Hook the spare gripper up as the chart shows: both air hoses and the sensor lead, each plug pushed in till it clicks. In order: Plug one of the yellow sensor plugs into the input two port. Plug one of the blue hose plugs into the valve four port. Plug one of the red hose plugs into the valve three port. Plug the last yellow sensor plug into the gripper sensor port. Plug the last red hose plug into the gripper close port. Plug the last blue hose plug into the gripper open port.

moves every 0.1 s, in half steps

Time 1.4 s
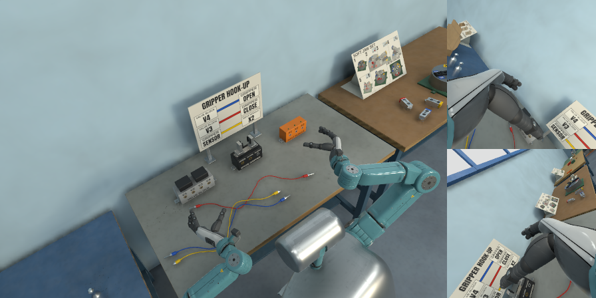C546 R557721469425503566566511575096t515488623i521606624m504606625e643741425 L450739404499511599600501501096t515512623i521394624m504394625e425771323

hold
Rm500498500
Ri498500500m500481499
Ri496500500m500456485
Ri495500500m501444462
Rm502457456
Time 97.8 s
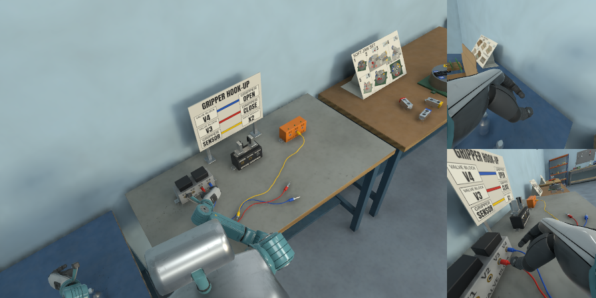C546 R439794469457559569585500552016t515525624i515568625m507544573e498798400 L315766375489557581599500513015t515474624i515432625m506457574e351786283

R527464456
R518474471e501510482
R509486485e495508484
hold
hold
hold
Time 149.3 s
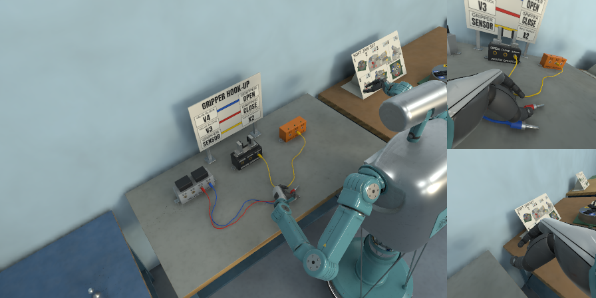C546 R653765592431557544553500585015t515526624i515568626m506543574e723784523 L537815475564558551563500422015t516474624i515431625m507457574e545775365

L517528513
L506524504
hold
hold
L500504498t499499500
Lt500491499i501508499m500500499
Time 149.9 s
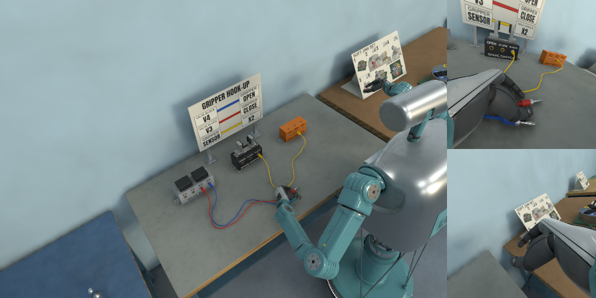C546 R653765592431557544553500585015t515526624i515568626m506543574e724784523 L539820477564557551563500422015t516474624i515432625m507457574e547778367

Lt500484496i502515496m500500497
Lt501482495i503517495
L500502500502500502500t500487496i502512497m500500497
L500502500506500504500t499497499i500503500m500500497
L500504500506500504500t499501501i499499501m500500497
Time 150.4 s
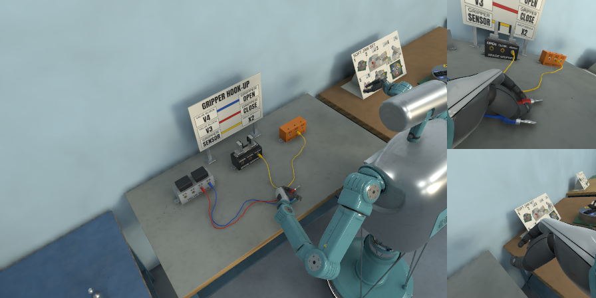C546 R653765592431557544553500585015t515526624i515568626m506543574e724784523 L539820477563557553563502422001t517464622i517440624m507457570e548779367

L500504500504500504500t499499500i500501500m500500497
L500504500502500504500t498498500i500503499m500500497
L502504500502500502500t498496499i501505498m500500497
Lt498494498i501507498m500500497
Lt498493497i501508497
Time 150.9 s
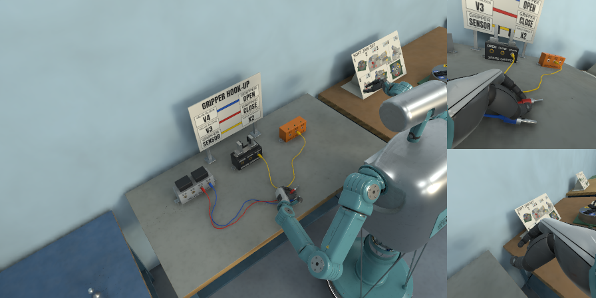C546 R653765592431557544553500585015t515526624i515568626m506543574e724784523 L539820477562557554563506422001t518465623i516440624m507456565e550781367

Lt498492497i501508497m500499498
L500504500t498490497i501510497
hold
L500500500
L500478500i502511496
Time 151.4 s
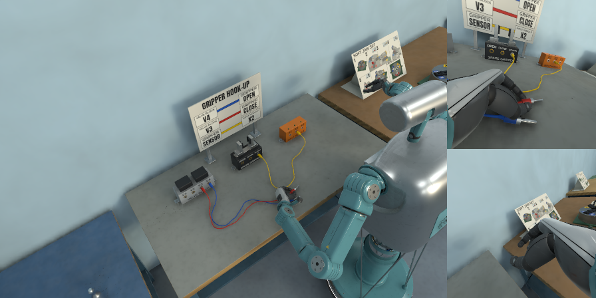C546 R653765592431557544553500585015t515526624i515568626m506543574e724784523 L539820477562557554563506422001t518464623i516441624m507455563e550781367

L498452502498500500500t498490497
L493440511490494505500t499494499i501507498m500499499
L489440521483488511500t499497500i500503500e452452503
L486448529479484514500t500495499i500505499e479498520
L478460532477480516500t501493498i501507498
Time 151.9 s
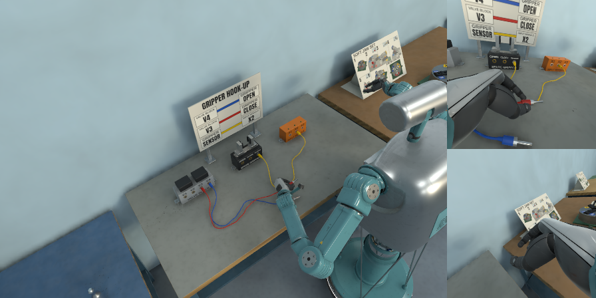C546 R653765592431557544553500585015t515526624i515568626m506543574e724784523 L537808480556565552566503425002t515465624i516440625m507455562e541772367

L474468532475478518500t501492497i501509497
L474470534473478518500t502490496i502510496
L474470534473476518500t501492497i501509497
L476472534473476518500t502491497i502510496
L476474534477474516500t502489496i502511496
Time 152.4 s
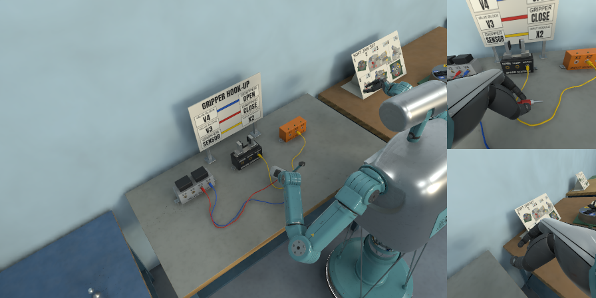C546 R653765592431557544553500585015t515526624i515568626m506543574e723784523 L530800488534584543581498441002t515464623i516441624m507455562e533778384

L474474534481472515500
L472478532485470515500t501488496
L474482530491466513500
L476488526497464510500
L478494524503464508500t501490497i501510497
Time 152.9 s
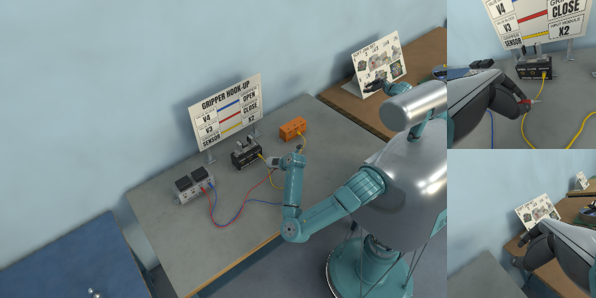C546 R653765592431557544553500585015t515526624i515568626m506543574e723784523 L521795497510592538595503469001t516464623i516441624m507455562e530783406

L479498520510466505500t501491497i501509497
L479502516514466505500t501492498i501508498
L481506511518466505500t501497500i500503499
L485508511520468505500m500500501
L487510509522470502500
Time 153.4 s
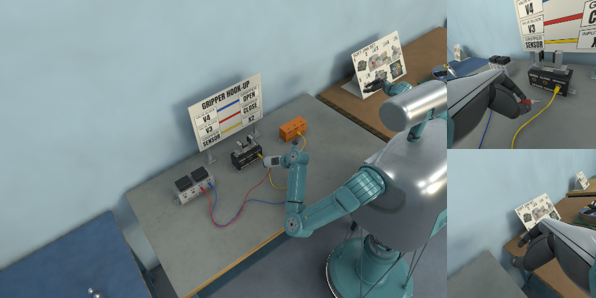C546 R653765592431557544553500585015t515526624i515568626m506543574e723784523 L515795502492586550600508502003t516465624i516440624m507455562e536789413

L486510507524470502500t501495499i501505499e522520504
L486512507524470502500
L487514509524472502500
L487516511524472502500
L485516513524472504500
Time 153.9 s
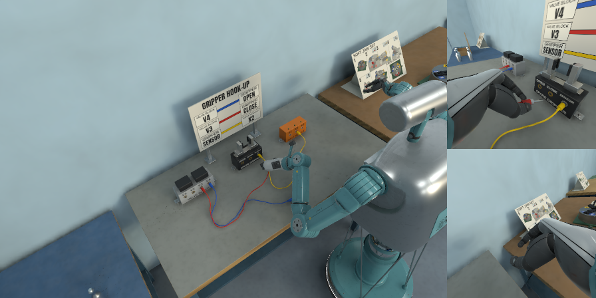C546 R653765592431557544553500585015t515526624i515568626m506543574e723784523 L510798505475573564595507530002t516465624i516440625m507455563e543795415

L483520513524470504500
L481524517524472502500
L480532524520476503500e524512526
L476538532516482501500e516506531
L476542534510490501500e512502529
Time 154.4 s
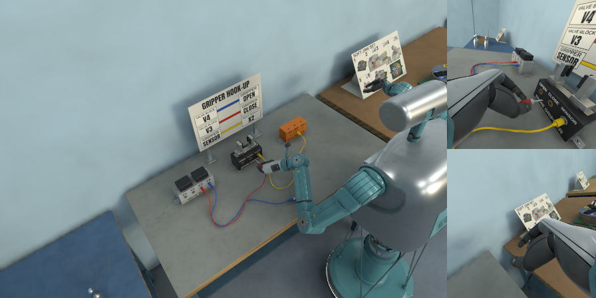C546 R653765592431557544553500585015t515526624i515568626m506543574e723784523 L504805511458559569585501552002t517465624i516440625m507455563e550799422

L480540531t500493498i501507498
L486526523t500491497i501509497
L491512515t500490497i501510497
L494504506t501491497
L498500502t501495499i501506499
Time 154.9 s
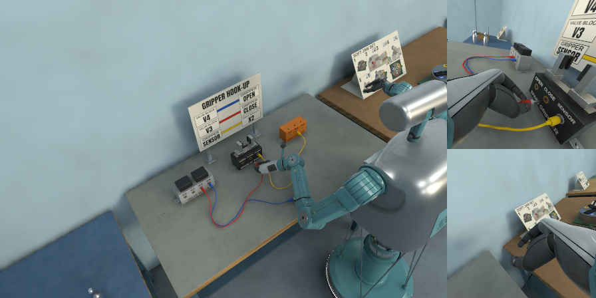C546 R653765592431557544553500585015t515526624i515568626m506543574e724784523 L501811516456557569585500553001t516464624i516441625m507455563e551799426

hold
hold
L496498506498494498500
L495496512498488498500t501493498i501507498
L495496514
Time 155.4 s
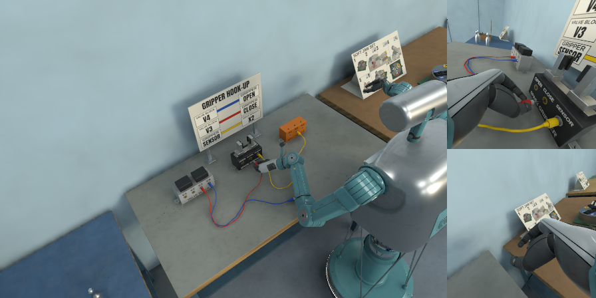C546 R653765592431557544553500585015t515526624i515568626m506543574e723784523 L500810517454558567582500557002t516465624i516441625m507455563e552799430

L493498513
L493500511
L493500511
L495500508
hold
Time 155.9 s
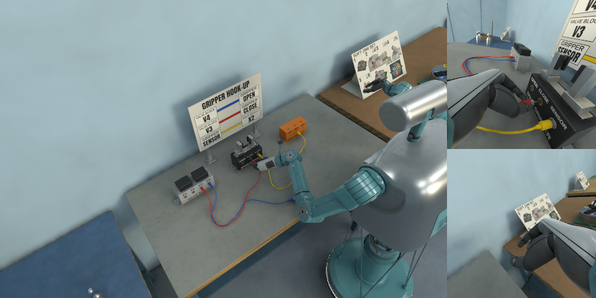C546 R653765592431557544553500585015t515526624i515568626m506543574e723784523 L498810520453558566582500558002t516465624i516441625m507455563e552798433

hold
hold
L500500500t501495499i501505499
Lt500498500i500502500
Lt500501500i500499500
Lt500501500
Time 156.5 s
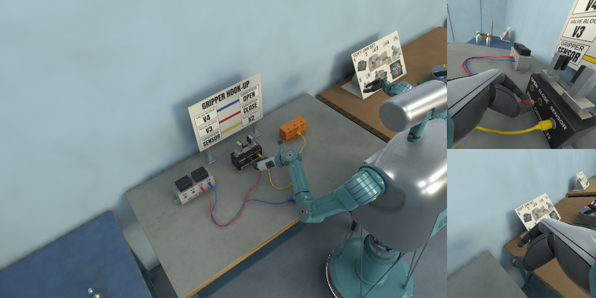C546 R653765592431557544553500585015t515526624i515568626m506543574e723784523 L498810520453558566582500558003t516465625i516440626m507455563e552798433

Lt500502499i500498499
Lt500503500i499497500
Lt500504500i499496500
Lt500504500m500502503
Li500498500m500500504
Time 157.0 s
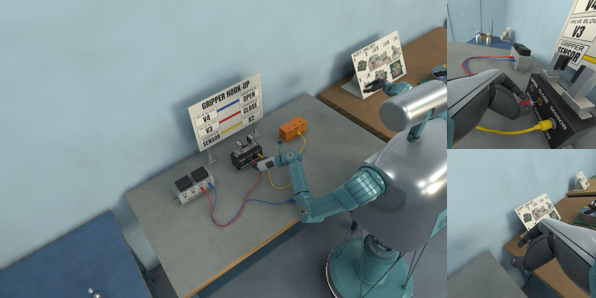C546 R653765592431557544553500585015t515526624i515568626m506543574e723784523 L498810520453558566582500558009t516469624i515436625m507455564e552798433

Lt499502500m499501507
Lm499500504
hold
Lm500500502
hold
Lm500500502
L500508500508504505500m500500502
